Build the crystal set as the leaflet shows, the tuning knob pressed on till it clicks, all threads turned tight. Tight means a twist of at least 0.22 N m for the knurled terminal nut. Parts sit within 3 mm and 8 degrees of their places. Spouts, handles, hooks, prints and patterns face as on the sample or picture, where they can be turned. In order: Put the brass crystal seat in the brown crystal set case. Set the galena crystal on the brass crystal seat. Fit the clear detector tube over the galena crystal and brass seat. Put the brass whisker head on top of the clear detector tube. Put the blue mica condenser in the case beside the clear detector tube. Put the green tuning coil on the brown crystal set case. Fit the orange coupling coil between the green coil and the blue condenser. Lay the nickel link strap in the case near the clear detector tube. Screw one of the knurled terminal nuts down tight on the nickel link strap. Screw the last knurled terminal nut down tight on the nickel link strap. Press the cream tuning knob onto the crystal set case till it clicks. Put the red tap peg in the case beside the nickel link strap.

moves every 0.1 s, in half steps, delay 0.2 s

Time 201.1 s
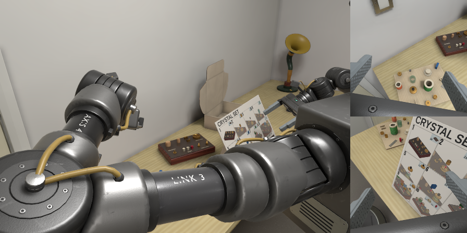C524 R596613488417554488478486596110e708600482 L460577421479553582596525509110e468545302

hold
R500496500 L500496500
R500486500e500486500 L500486500e500486500
R500472500e500472500 L500472500e500472500
R500458500e500460500 L500458500e500458500
R501448499e499452501 L501448499e500454500
R501444499e499448501 L501444499e500450500
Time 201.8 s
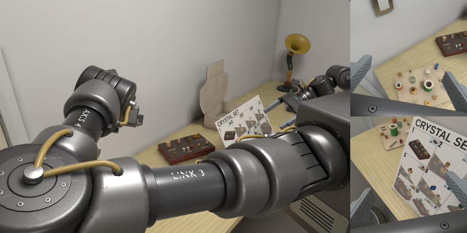C524 R596610488417554488478486596110e708596482 L460573421479553582596525509110e468540302

R500448500e499450501 L500446500e500450500
R500450500e500450500 L500450500e500450500
R500452500e500452500 L500454500e500452500
R500452500e500452500 L500452500e500452500
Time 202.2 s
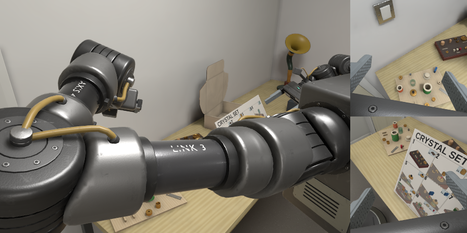C524 R596600488417554488478486596110e708588482 L460563421479553582596525509110e468532302

R500456500e500454500 L500454500e500454500
R500458500e500456500 L500456500e500456500
R500456500e500456500 L500458500e500458500
R500454500e500456500 L500456500e500456500
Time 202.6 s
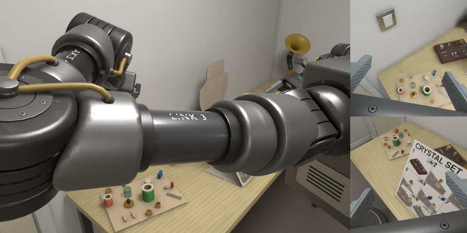C524 R596589488417554488478486596110e708576482 L460553421479553582596525509110e468520302

R500454500e500456500 L500456500e500456500
R501460499e501458499 L500460500e500458500
R501468499e501464496 L500468500e499462499
R500482500e501476496 L500480500e499474499
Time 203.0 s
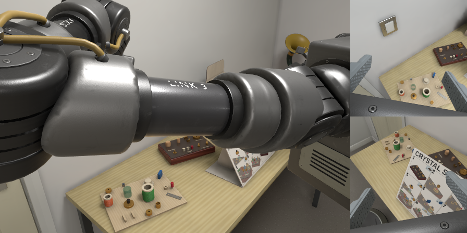C524 R596581488417554488478486596110e708569482 L460545421479553582596525509110e468514302

hold
hold
hold
hold
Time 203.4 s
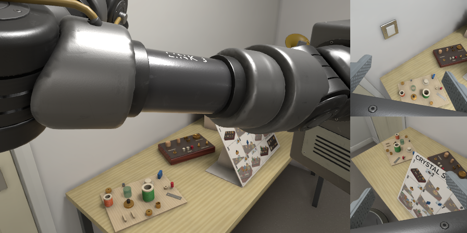C524 R596577488417554488478486596110e708564482 L460541421479553582596525509110e468508302

hold
B501500499
B509500495
B523500487
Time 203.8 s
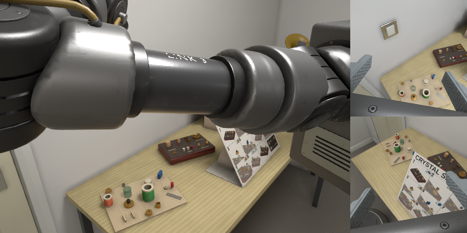C524 R596577488417554488478486596110e708564482 L460541421479553582596525509110e468508302

B538499478
R497506514 L496506518 B550499470
B556498468
B557498468
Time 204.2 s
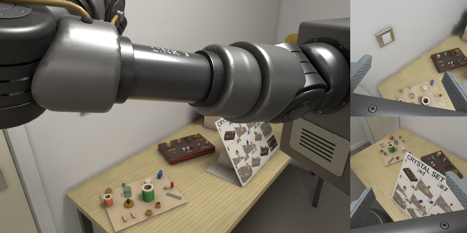C524 R598576501416554494483486598110e709564489 L458540441483553583597525503110e460508324

B550499471
B539499479
B523500487
L502494484
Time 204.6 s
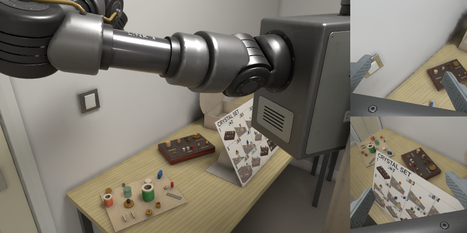C524 R602577524416554500491487599110e712564500 L457541477491554584597525495110e449509356

hold
R500494490
hold
hold
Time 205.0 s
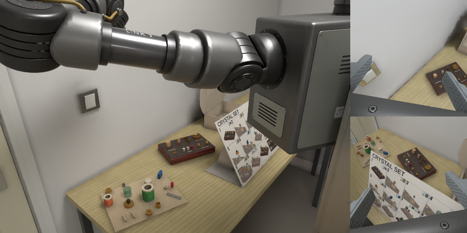C524 R602576523416554501492486599110e712564501 L458540477491553584597525494110e448508360

hold
hold
hold
hold
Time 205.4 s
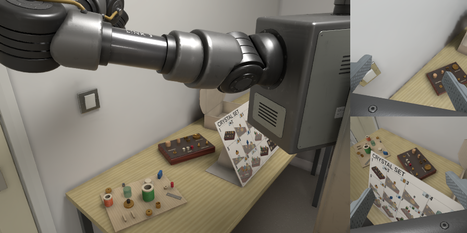C524 R602577525416554501492486599110e712564501 L457541479491553584597525494110e448508360

hold
L492502501497502500500
L482504501494504498494
L464510495488506496500
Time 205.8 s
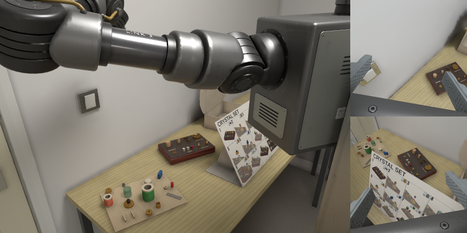C524 R602577524416554501492486599110e712564501 L457540478491553584597525494110e448508360

L450520487482508494488
L437540478475510494500
L431558471470510493493
L436574465469508495500
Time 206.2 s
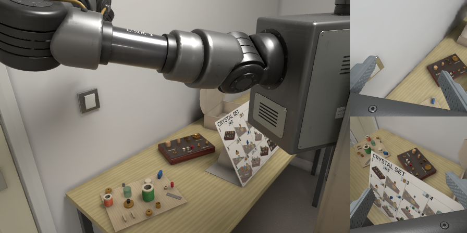C524 R602577524416554501492486599110e712564501 L448545476498563577597520486097e448508360

L450588460471506496494
L466596455475504496500
L479602452477502498494
L487606450480500497500
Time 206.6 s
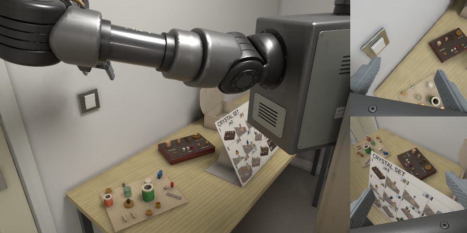C524 R602577524416554501492486599110e712564501 L438559469504576565597514478084e447507362

L496606452481498498495
L505606454484496498500
L512604457486496499495
L519604457488496499500
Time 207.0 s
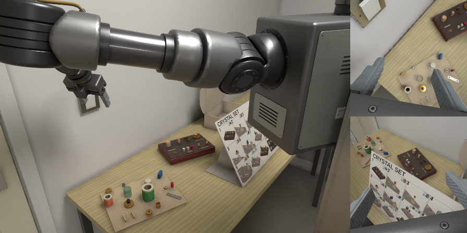C524 R602577524416554501492486599110e712564501 L436583458505585553597508477073e447510362

L524606458488494499495
L528604459488492499500
L533602462490492497495
L541602465492492497500
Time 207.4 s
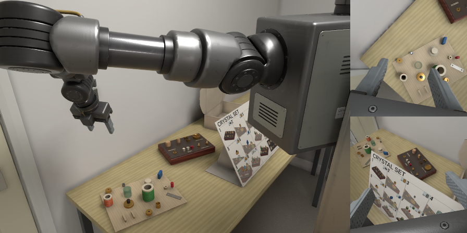C524 R602577524416554501492486599110e712564501 L439602451504588547598506479063e446512363

L544600468494492498496
L550598470493490500500
L554594475494490498495
L561592478497488498500
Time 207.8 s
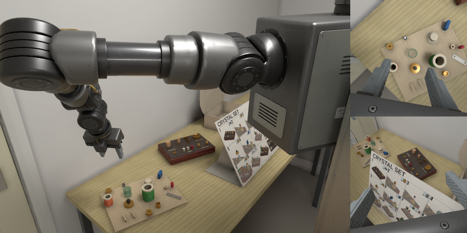C524 R602577524416554501492486599110e712564501 L449625443503591541599503486054e443522366

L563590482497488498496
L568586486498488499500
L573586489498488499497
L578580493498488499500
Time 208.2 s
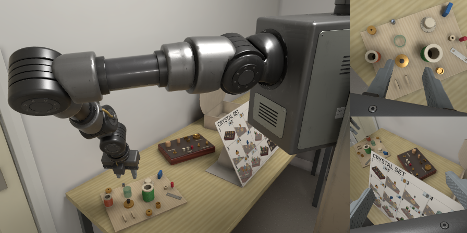C524 R602577524416554501492486599110e712564501 L461644440501592539600501494045e442536370

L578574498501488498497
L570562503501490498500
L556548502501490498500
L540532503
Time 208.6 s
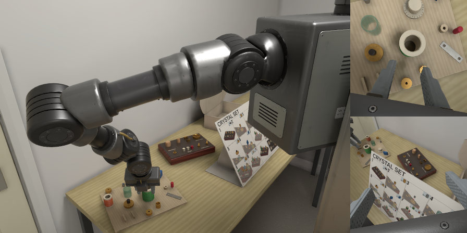C524 R602577524416554501492486599110e712564501 L477659439499592539600500502039e444554373

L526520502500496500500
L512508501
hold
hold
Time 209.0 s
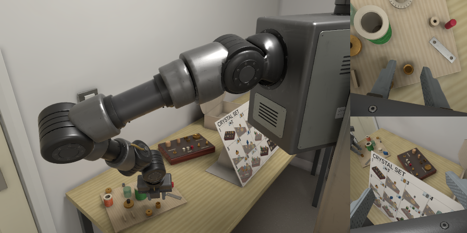C524 R602577524416554501492486599110e712564501 L483664439498592539600500505039e446561375

hold
L502504501
L502512501
L502520501
L500526500
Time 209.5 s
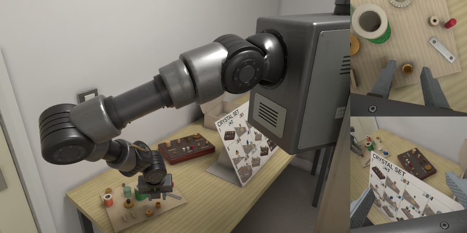C524 R602577524416554501492486599110e712564501 L483664439498592539600500505039e446561375

L500526500
L503524500
L500516500
L500508500
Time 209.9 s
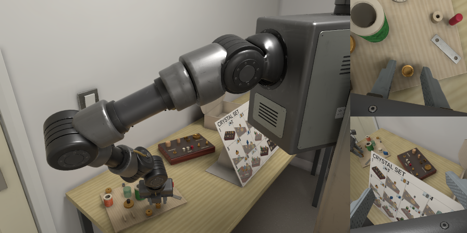C524 R602577524416554501492486599110e712564501 L483670440498592539600500505039e447566375

hold
hold
L500500500500500500475
L500502500
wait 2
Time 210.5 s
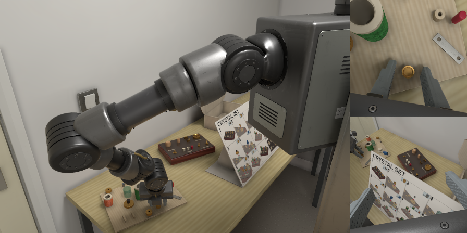C524 R602577524416554501492486599110e712564501 L483671440498592539600500505038e448567375

hold
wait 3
L500494500
L502486501
L502474504
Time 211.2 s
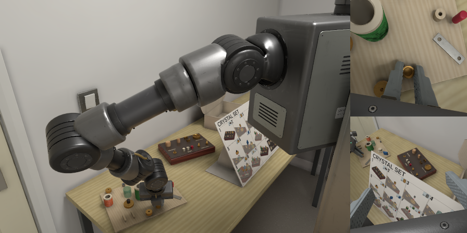C524 R602577524416554501492486599110e712564501 L483671440498592539600500505017e448567375

L504466511
L511460528500502500500
L523458547500504500500
L533464569500506500500
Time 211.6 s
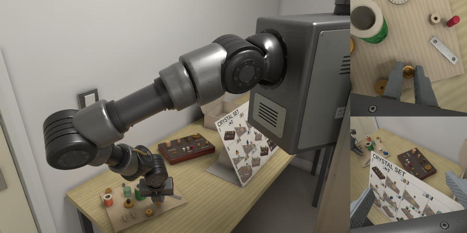C524 R602577524416554501492486599110e712564501 L483667440498592539600500505017e447564375

L540470587500506500500
L542476601500506500500
L543478607500506500500e518548600
L543480607e523542610
